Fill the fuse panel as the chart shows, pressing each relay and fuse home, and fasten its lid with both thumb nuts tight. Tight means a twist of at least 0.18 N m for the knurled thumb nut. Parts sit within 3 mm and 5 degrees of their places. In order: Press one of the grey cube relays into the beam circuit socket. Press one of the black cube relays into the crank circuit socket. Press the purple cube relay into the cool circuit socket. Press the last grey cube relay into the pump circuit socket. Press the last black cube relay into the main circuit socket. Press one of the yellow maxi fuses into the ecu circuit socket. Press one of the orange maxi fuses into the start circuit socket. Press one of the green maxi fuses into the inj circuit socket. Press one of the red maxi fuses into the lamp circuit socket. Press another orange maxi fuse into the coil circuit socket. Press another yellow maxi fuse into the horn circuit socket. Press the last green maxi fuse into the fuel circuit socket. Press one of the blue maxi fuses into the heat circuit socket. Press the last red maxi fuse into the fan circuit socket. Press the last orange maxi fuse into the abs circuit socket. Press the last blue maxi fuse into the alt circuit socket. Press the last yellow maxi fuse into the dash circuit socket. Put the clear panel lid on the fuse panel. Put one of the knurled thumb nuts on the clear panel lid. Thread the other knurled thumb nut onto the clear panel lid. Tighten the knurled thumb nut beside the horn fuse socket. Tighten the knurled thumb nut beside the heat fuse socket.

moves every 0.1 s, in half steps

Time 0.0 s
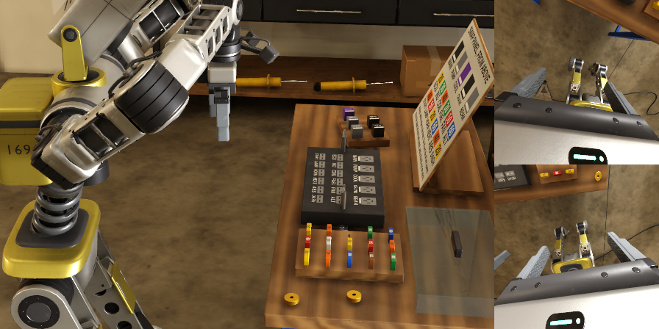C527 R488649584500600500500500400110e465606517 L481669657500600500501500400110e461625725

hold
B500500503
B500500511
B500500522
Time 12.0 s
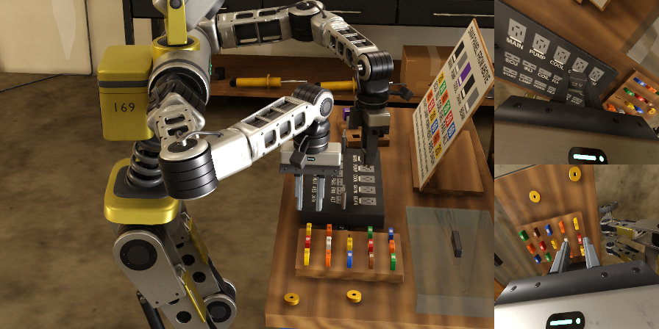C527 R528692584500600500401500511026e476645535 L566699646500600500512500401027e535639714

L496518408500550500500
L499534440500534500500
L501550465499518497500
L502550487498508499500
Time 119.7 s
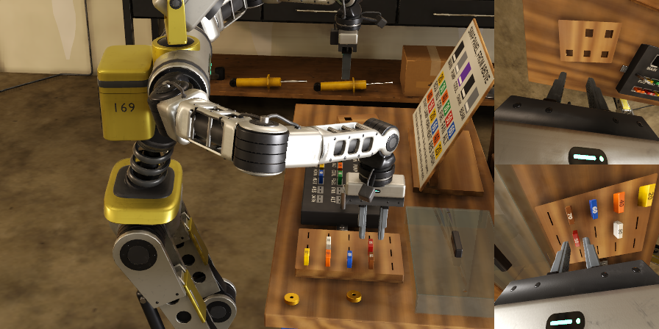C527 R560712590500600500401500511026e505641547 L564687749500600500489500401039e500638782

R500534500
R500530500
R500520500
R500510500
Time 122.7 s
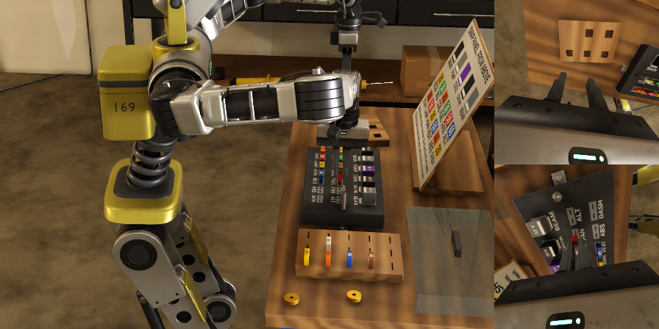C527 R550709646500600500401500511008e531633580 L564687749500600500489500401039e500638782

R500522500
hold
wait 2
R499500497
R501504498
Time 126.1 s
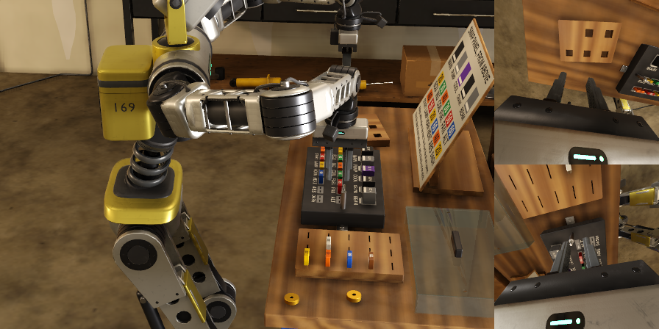C527 R546698621500600501401500511026e516631559 L564687749500600500489500401039e500638782

R478502380
R477500382
R477502382497500501500
R478512385
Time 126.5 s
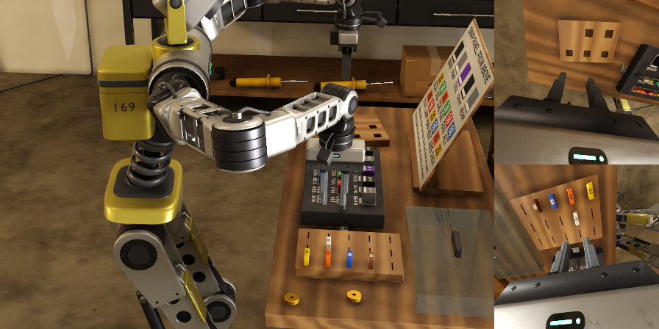C527 R541698596500600501401500511026e496637542 L564687749500600500489500401039e500638782

R479524393
R486544419
R493558450
R498554474
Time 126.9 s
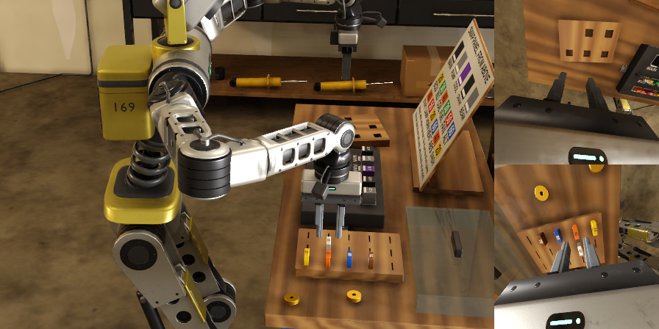C527 R538708581500600500401500511026e482646536 L564687749500600500489500401039e500638782

R499538490
R499520497
hold
hold
hold
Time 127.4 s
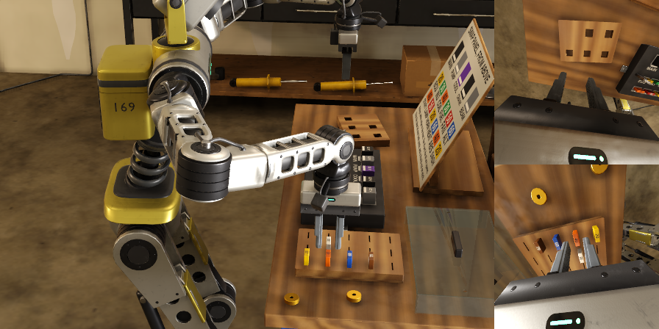C527 R538711580500600500401500511026e481647536 L564687749500600500489500401039e500638782

R502506501
R502516501500498500500
R501528503
R499534502
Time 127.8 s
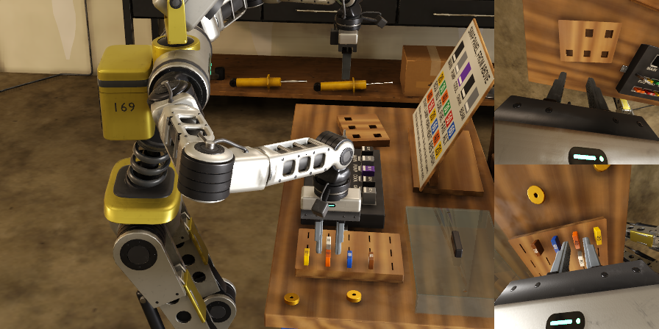C527 R538716581500600500401500510026e482647536 L564687749500600500489500401039e500638782

R500530500
R500520500
R500510500
hold
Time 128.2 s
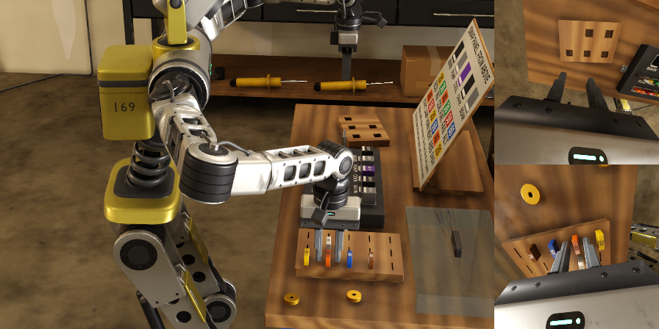C527 R538719581500600500401500510026e483648537 L564687749500600500489500401039e500638782

hold
R500500500500500500474
hold
hold
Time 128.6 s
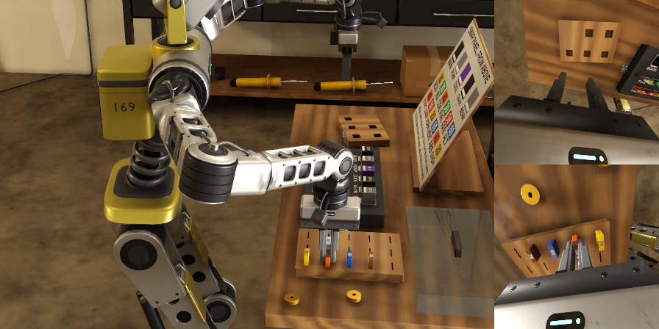C527 R538719580500600500401500510008e483648537 L564687749500600500489500401039e500638782

hold
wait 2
R500486500
R500468500
R501442506
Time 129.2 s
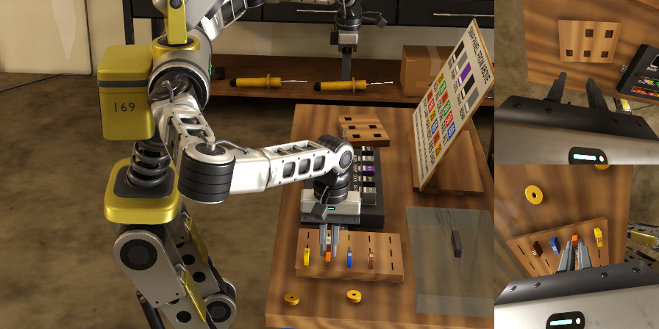C527 R538715580500600500401500510008e483648536 L564687749500600500489500401039e500638782

R501426517e503482502
R500436543e527470510
R502458573
R503482600
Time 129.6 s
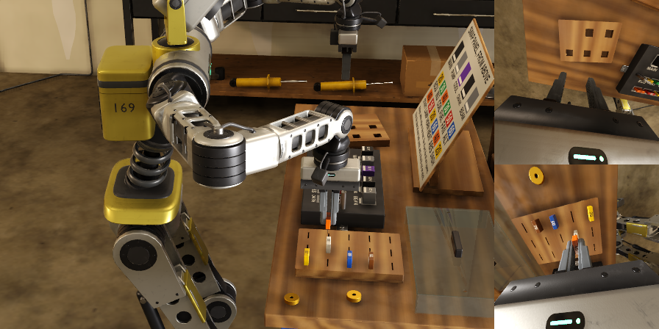C527 R538703592500600499401500510008e488642538 L564687749500600500489500401039e500638782

R502494616
R502500624e599460560
R502502624e599460575
R502502624
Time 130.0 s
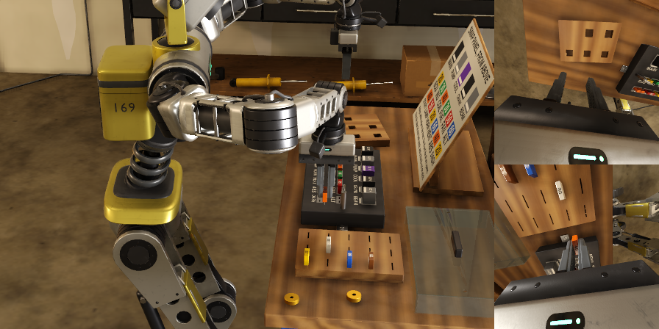C527 R539703618500600499401500510008e509633551 L564687749500600500489500401039e500638782

R502500624503502499500
R503500619
R504502610
R504518584e546496576
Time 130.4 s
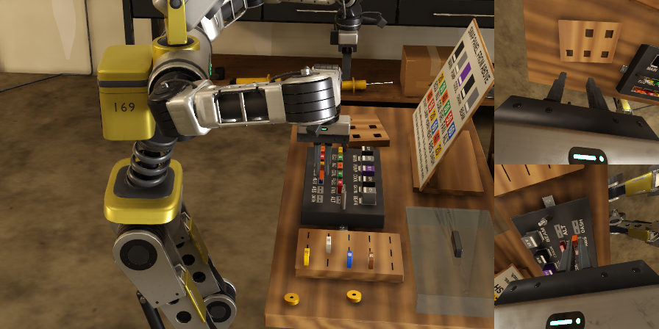C527 R539703642500600499401500511008e526630571 L564687749500600500489500401039e500638782

R503532554
R501538524
R500534507
R500520500
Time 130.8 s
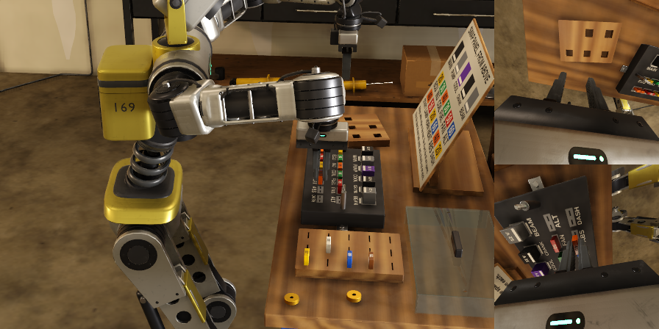C527 R539711647500600500401500511008e530632579 L564687748500600500489500401039e500638782

hold
hold
hold
R500504500
R502508501
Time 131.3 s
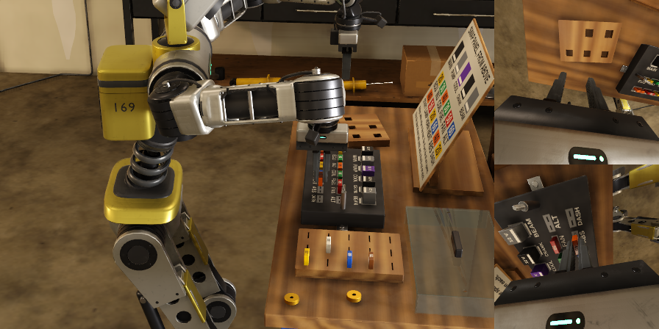C527 R540711647500600500401500511008e531633579 L564687749500600500489500401039e500638782

R502510501
R500512500
R500512500
R500512500
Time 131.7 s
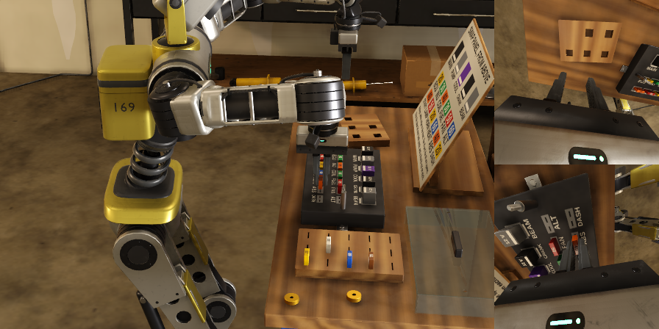C527 R540713647500600500401500511008e531634580 L563687749500600500489500401039e500638782

R501514498
R501516498
R501516498
R499520497
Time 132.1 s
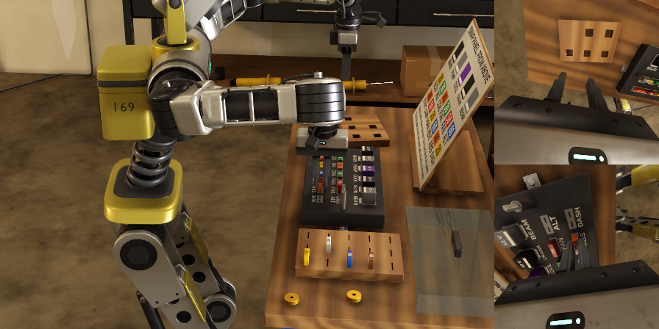C527 R540715647500600500401500511008e531635580 L563687749500600500489500401039e500638782

R499524497
R501522498
hold
R501520498
hold
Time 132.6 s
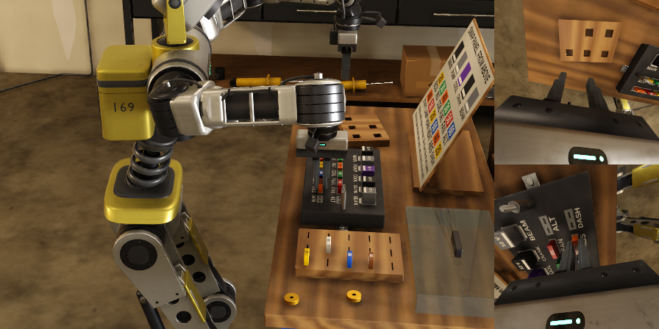C527 R540716647501600500401501511008e532636580 L563687749500600500489500401039e500638782

hold
R501510498
R499502497499500502514
R499500497
R500498500
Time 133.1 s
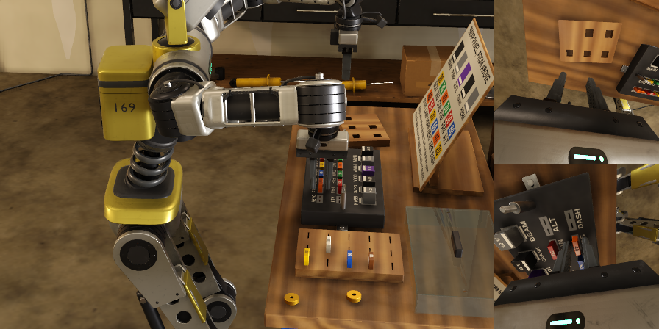C527 R540716647500600499401500511022e532636580 L564687749500600500489500401039e500638782

hold
R502496501
R500486500
R501468498
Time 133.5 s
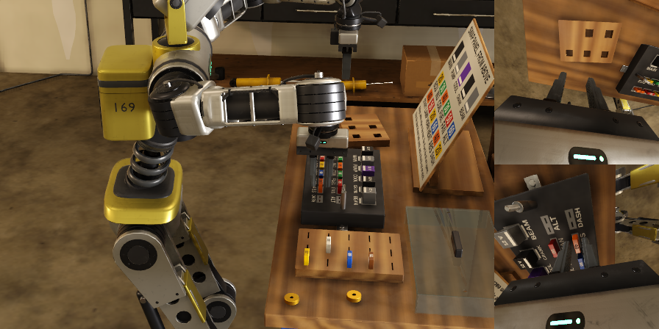C527 R540714647500600499401500511022e531635580 L564687749500600500489500401039e500638782

R501442491
R503426478500500500504
R505434448
R510454420e450486424
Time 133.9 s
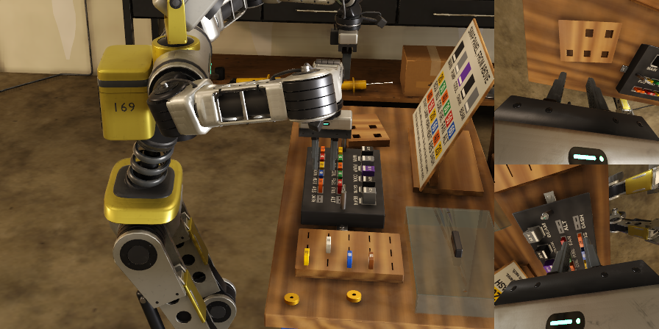C527 R541700639500600500401500511026e526629573 L564687749500600500489500401039e500638782

R513478396e439500414
R515494383e430514411
R515500378500500500500e425524417
R515502378e421528424
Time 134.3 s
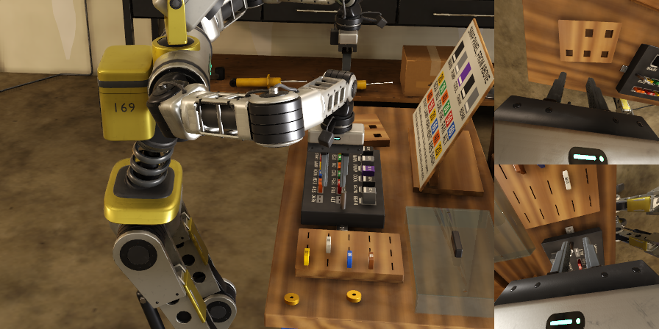C527 R544698614500600501401500511026e511632554 L564687749500600500489500401039e500638782

R515500378e424530438
R515502378e424532445
R516510381e432530458
R515522390
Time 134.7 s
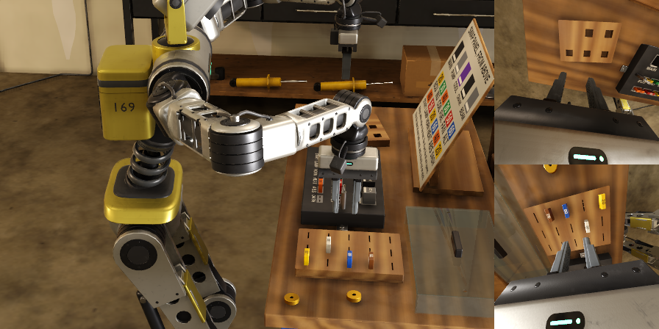C527 R547699589500600501401500511026e495638542 L564687749500600500489500401039e500638782

R512542420
R508558448
R505554474
R501540491
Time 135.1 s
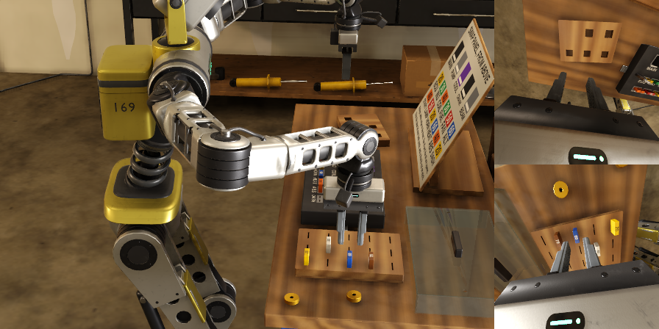C527 R548710579500600500401500511026e490643539 L564687749500600500489500401039e500638782

R500520500
R502506501
hold
R500500500
R500502500
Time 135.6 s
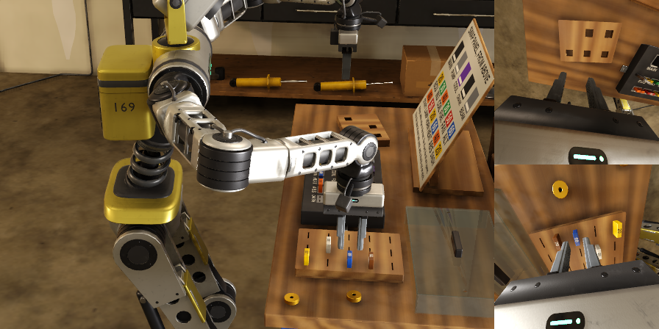C527 R548711579500600500401500511026e490644539 L564687749500600500489500401039e500638782

R500508500
R500516500
R500526500
R500532500
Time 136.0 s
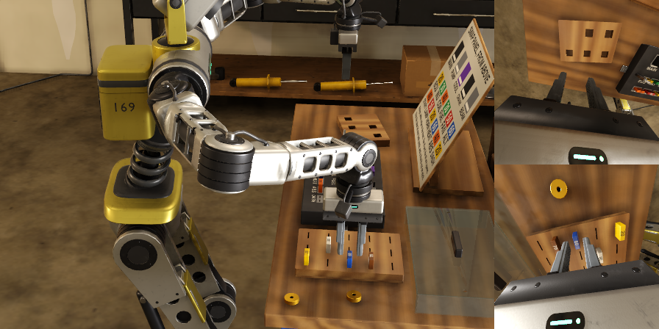C527 R548716579500600500401500511026e490645539 L564687749500600500489500401039e500638782

R500530500
R500522500
R500510500
hold
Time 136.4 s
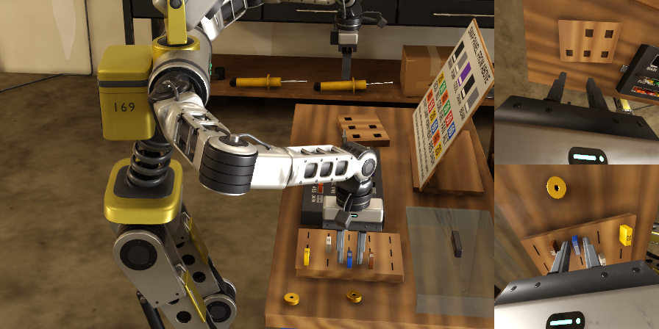C527 R548720579500600500401500511026e491646539 L564687749500600500489500401039e500638782

hold
R500500500500500500474
hold
hold
hold
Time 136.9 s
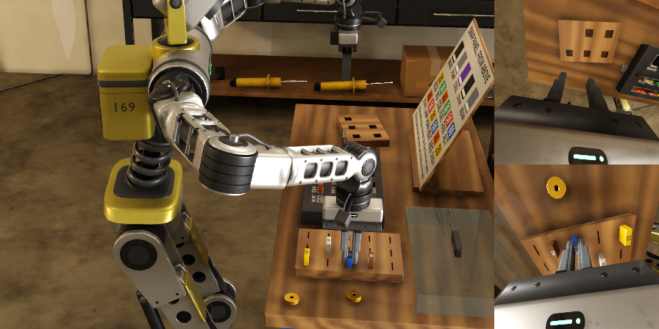C527 R548719579500600500401500511008e491646539 L564687749500600500489500401039e500638782

hold
hold
R500482500
R500460500
R500426500
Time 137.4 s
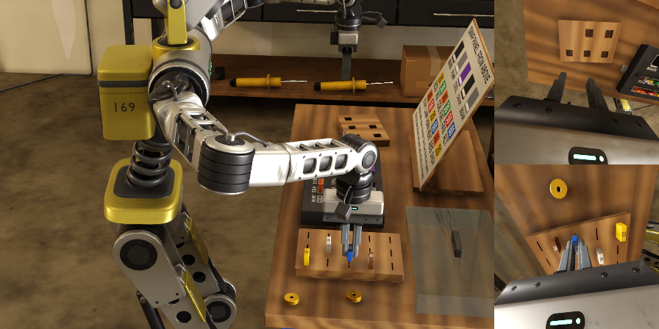C527 R548714579500600500401500511008e490645539 L564687749500600500489500401039e500638782

R501398503e491476499
R500386514e499464504
R498394532e514462512
R499426567
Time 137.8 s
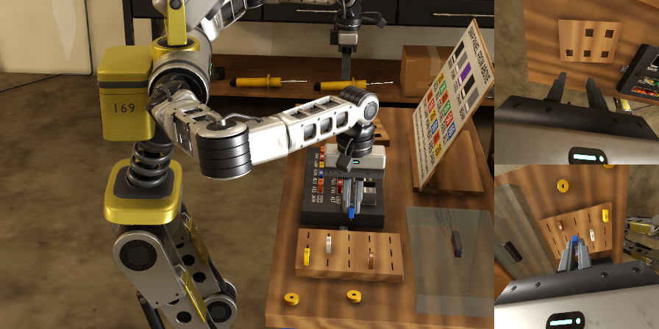C527 R548691584500600500401500511008e490639540 L564687749500600500489500401039e500638782

R502460602
R502486624
R503498634
R502502635e584462572
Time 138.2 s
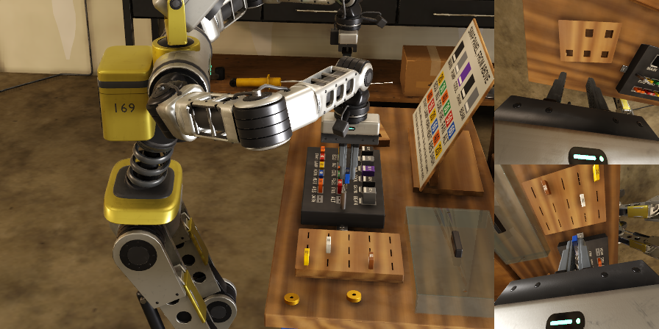C527 R549688610500600499401500511008e505631550 L564687749500600500489500401039e500638782

R501504633e580464582
R501516615e568480578
R502534592e556498568
R504550560e540512545
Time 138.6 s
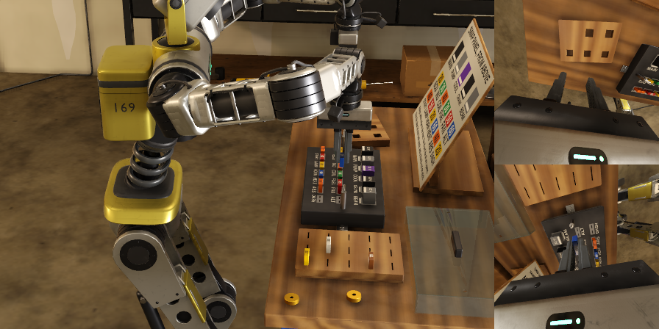C527 R549692633500600499401500511008e520626566 L564687749500600500489500401039e500638782

R503562531e527520525
R501568513
R501568503
R500558500
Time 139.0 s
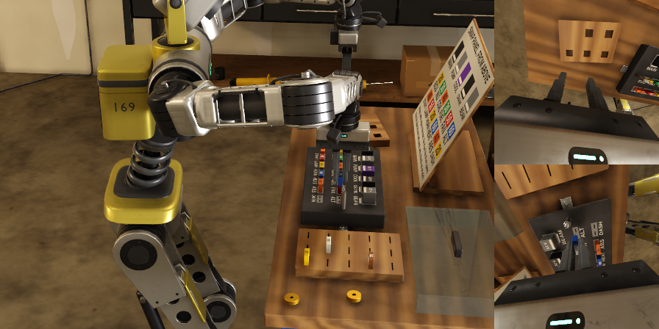C527 R549707635500600500401500511008e525631570 L564687749500600500489500401039e500638782

R500544500
R500524500
hold
hold
hold
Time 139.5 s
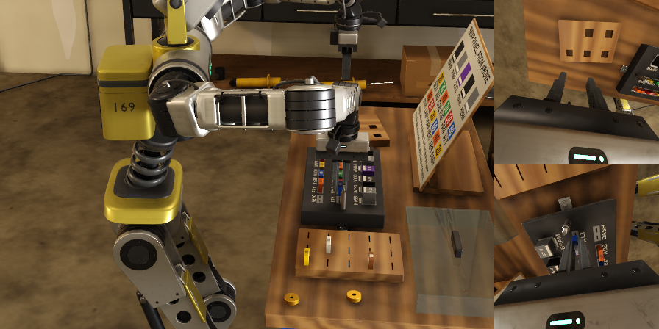C527 R549711635500600500401500511008e526634571 L564687749500600500489500401039e500638782

R500502500
R500504500
R500508500
R500510500
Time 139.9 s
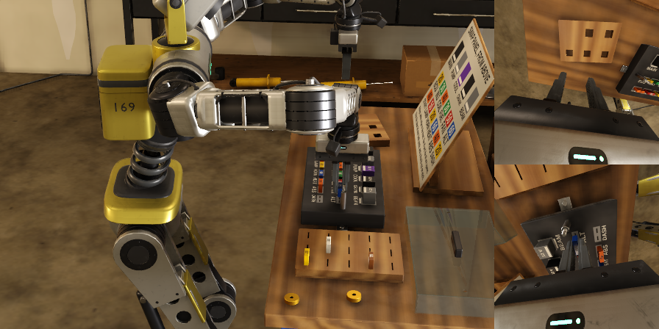C527 R549712635500600500401500511008e527635571 L564687749500600500489500401039e500638782

R500512500
R500512500
R500512500
R500516500
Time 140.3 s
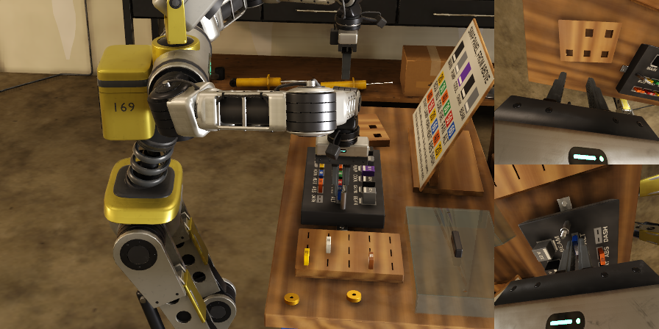C527 R549714635500600500401500511008e527636571 L563687749500600500489500401039e500638782

R500516500
R500518500
R500522500
R500524500
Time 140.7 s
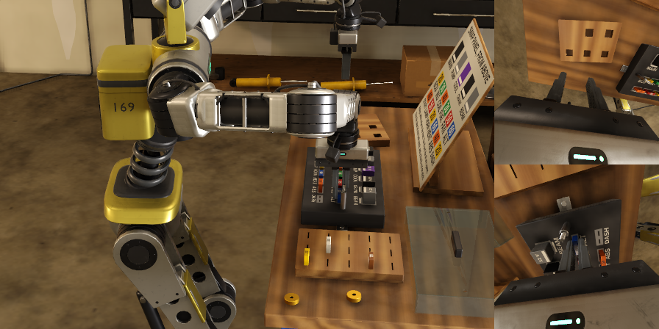C527 R549716635500600500401500511008e527637571 L563687749500600500489500401039e500638782

R500520500
hold
hold
R500510500
R500500500500500500514
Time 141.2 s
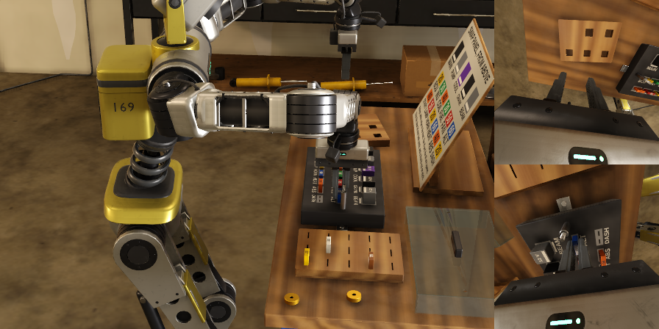C527 R549716635500600500401500511008e527637571 L563687749500600500489500401039e500638782

hold
R500498500
hold
R500496500
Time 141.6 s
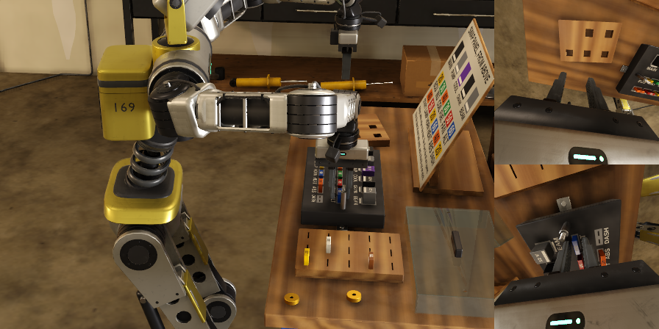C527 R549715635500600500401500511022e527637571 L564687749500600500489500401039e500638782

R500486500
R500466500
R499436497e486464493
R497414491500500500504
